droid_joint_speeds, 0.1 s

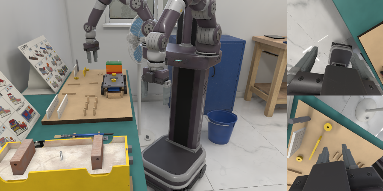R joints 64 29 25 93 0 33 31, 239 -551 101, 0 0 -100, -100 8 0, 38. L joints 0 39 17 81 0 44 0, 524 184 125, 0 0 -100, 0 -100 0, 94. Torso joints 709. Base. Camera 1187 648 483, -72 -57 -40, -62 78 1

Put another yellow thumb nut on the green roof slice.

[0.03, 0.37, -0.10, -0.39, -0.04, 0.14, -1.24, 0.60, 0.00, 0.00, 0.00, 0.00, 0.00, 0.00, 0.00, 0.00, 0.000, 0.000, 0.000, 0.00]
